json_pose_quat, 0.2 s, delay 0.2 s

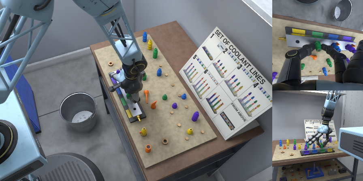R 581 46 79, 1 14 -99, 5 99 14, 15, tips 0 -19 175, 30 126 155, 0 19 178, -30 126 155. Base. Camera 298 -450 957, 30 47 -83, 84 -54 0
{"arm": {"position": [0.581, 0.046, 0.079], "rotation": [0.001, 0.023, 0.997, 0.072], "gripper": 0.015, "thumb": [0.000, -0.019, 0.175], "index": [0.030, 0.126, 0.155], "middle": [0.000, 0.019, 0.178], "ring": [-0.030, 0.126, 0.155]}, "base": [0.000, 0.000, 0.000]}

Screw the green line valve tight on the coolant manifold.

{"arm": {"position": [0.578, 0.048, 0.080], "rotation": [0.030, 0.461, 0.884, 0.068], "gripper": 0.000, "thumb": [0.000, 0.008, 0.162], "index": [0.030, 0.126, 0.156], "middle": [0.000, -0.024, 0.154]}}
